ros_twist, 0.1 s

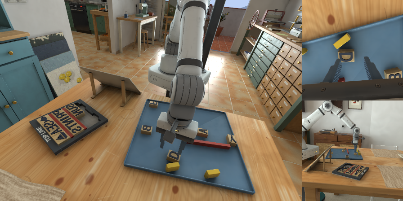R 572 296 60, 0 0 -100, 27 -96 0, 50. Base. Camera 865 386 460, -68 -43 -59, -58 81 8

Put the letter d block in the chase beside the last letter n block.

twist: {linear: {x: -0.011, y: 0.040, z: -0.010}, angular: {x: -0.03, y: 0.00, z: -0.10}}
gripper: {position: 0.050}
cmd_vel: {linear: {x: 0.000, y: 0.000}, angular: {z: 0.00}}
